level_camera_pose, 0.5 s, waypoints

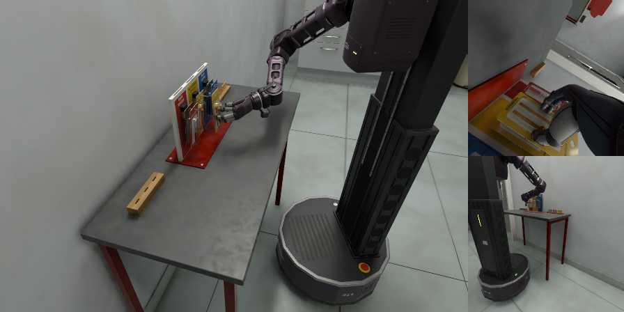R -54 548 929, -93 23 30, -31 -1 -95, 37, tips 13 13 104, 20 62 105, 6 63 105, -8 35 47, -18 35 43. Base. Camera 1459, -1 62 78, 100 1 0
R487637482407523530469499405037t500500500i500500500m500500500r500500500l500500500 B500500500

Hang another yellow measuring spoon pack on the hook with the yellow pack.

R485639482406520529470500405022t500512498i499493499m500495499
